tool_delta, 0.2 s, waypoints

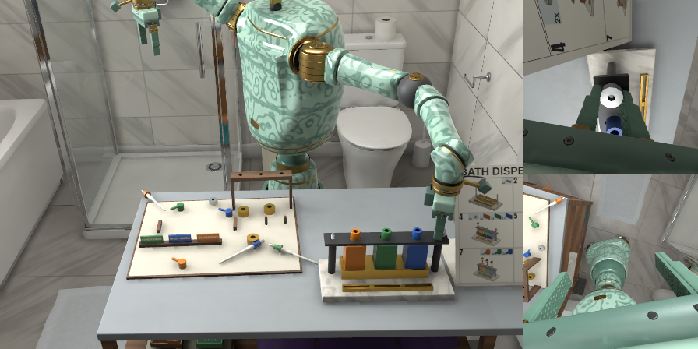R -369 613 1766, 0 100 0, -47 0 88, 110. L 401 885 1145, -1 100 1, -31 1 -95, 25. Base. Camera 1032, -2 53 85, 100 3 0

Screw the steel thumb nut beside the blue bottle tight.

R500499500 L500501499500501558494 B500500500
